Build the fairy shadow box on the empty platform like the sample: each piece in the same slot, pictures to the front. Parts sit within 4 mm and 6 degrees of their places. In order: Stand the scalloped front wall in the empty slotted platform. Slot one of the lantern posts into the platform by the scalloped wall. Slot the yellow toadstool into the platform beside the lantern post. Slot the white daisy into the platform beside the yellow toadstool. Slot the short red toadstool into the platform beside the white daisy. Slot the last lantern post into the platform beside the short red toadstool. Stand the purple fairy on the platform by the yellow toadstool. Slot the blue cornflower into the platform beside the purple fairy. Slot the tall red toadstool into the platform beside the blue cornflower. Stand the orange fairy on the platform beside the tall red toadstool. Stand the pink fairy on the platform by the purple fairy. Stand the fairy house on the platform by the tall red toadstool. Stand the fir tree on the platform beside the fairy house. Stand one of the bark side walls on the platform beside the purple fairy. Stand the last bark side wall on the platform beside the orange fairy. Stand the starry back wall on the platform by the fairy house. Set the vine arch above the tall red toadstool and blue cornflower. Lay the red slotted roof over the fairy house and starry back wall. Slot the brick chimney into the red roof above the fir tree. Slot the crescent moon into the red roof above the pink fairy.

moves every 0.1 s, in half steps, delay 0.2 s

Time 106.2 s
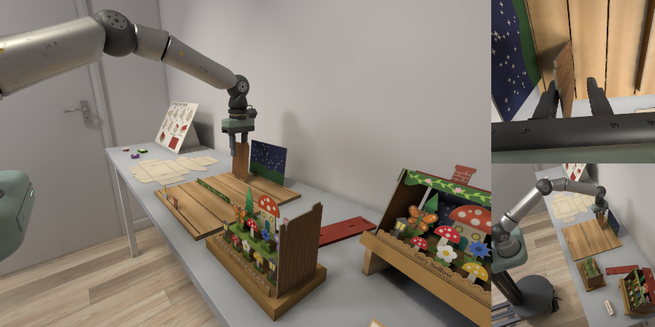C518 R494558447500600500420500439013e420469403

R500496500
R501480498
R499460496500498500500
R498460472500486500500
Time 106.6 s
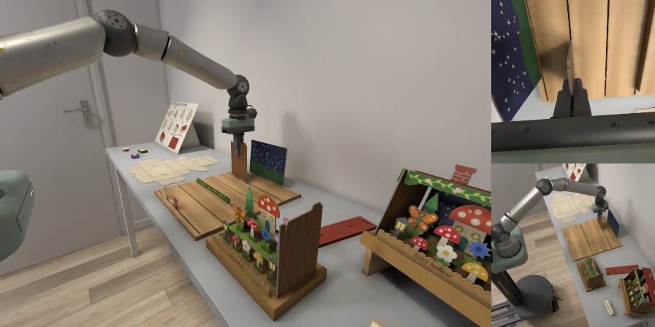C518 R494557447500600500420500439001e420468403

R498472447500472500500
R498484432500466500500
R499494430500464500500
R499498430500464500500
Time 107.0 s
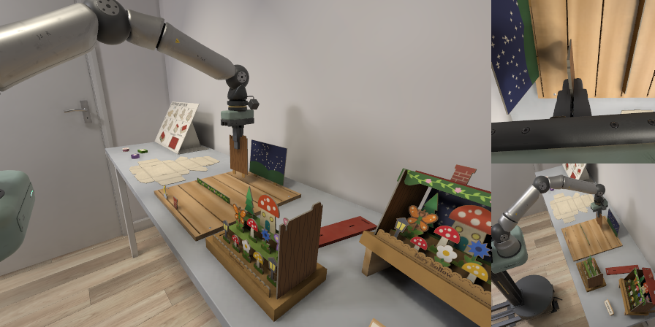C518 R494550439500600500430500429001e418458398

R499496429500464500500
R497496430500464500500
R499498430499464502500
R499498430499462502500
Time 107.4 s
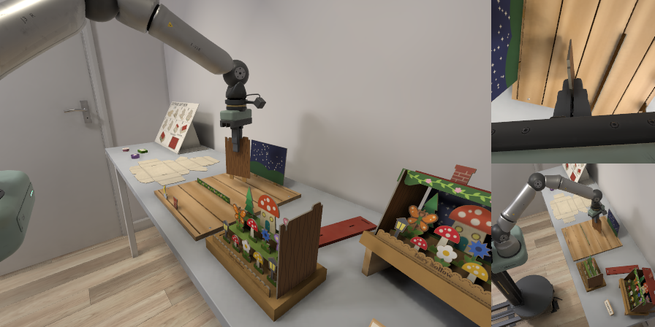C518 R493549423500600501453501412001e419449389

R499498429498462499500
R497496430500464500500
R499496430500464500500
R499498429500464500500
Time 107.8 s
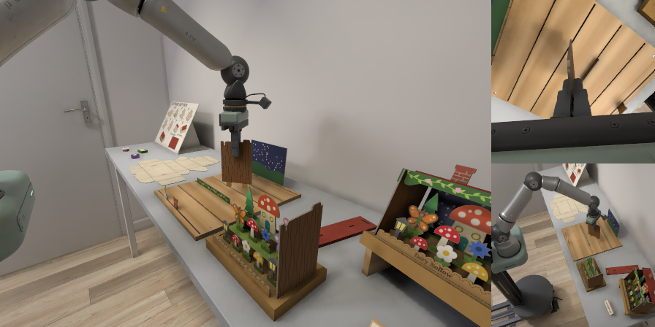C518 R493548407500600500480500402001e420442380

R499498430500464500500
R499498430500464500500
R499498430500464500500
R499496430500464500500
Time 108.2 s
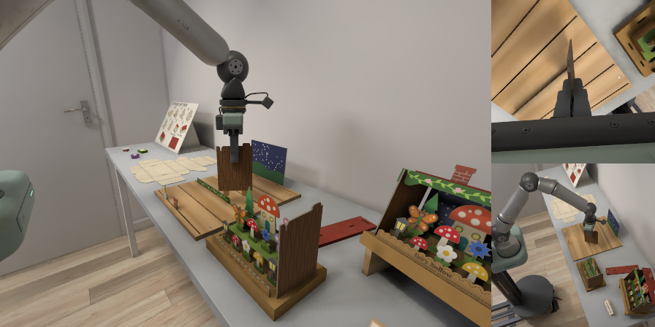C518 R493548391500600501508501400001e421437371

R499496430498464499500
R499498430498464499500
R499498430500464500500
R498502432500466500500
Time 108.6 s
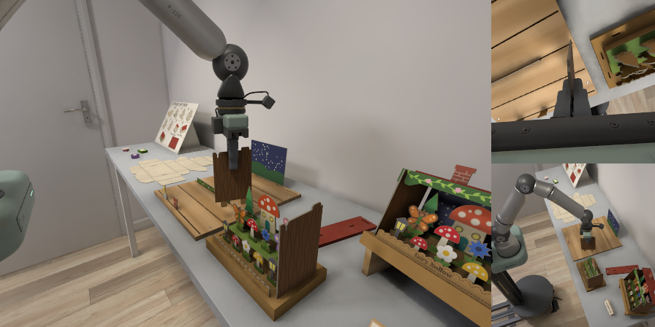C518 R492547376500600500536500407001e421433361

R498508439500468500500e505496472
R499516458500478500500
R500520481500490500500
R500516494500496500500
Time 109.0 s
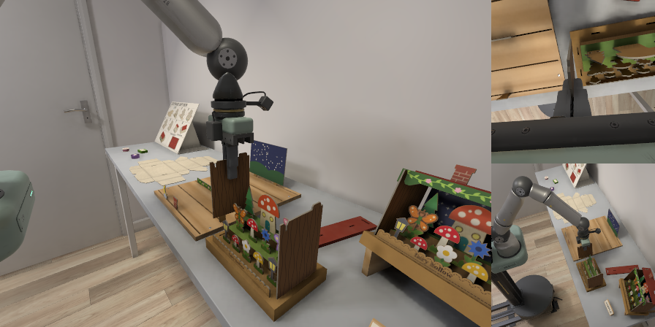C518 R492549362500600500558500418001e423432355

R501508498
hold
hold
R500504500
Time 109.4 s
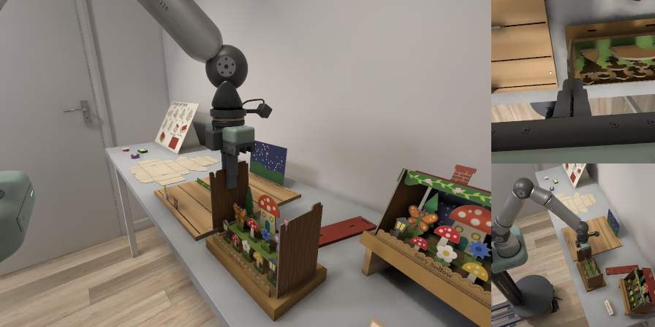C518 R492551360500600500560500420001e424433354

R502508501
R501512503
R500514500
R500516500
